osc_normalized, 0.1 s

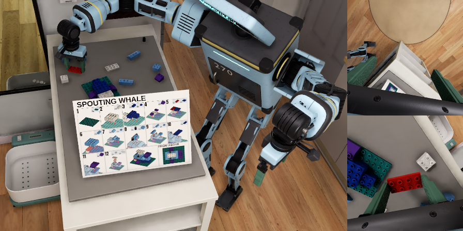R 472 -597 93, -1 0 -100, 44 -90 0, 62. L 583 395 380, 0 0 -100, 100 -10 0, 110. Base. Camera 1285 542 1296, -55 -39 -74, -63 77 6

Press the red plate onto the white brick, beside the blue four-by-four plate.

[-0.001, 0.114, 0.002, -0.005, 0.001, 0.118, 0.05, 0.000, 0.000, 0.000, 0.000, 0.000, 0.000, -1.00, 0.000, 0.000, 0.000]
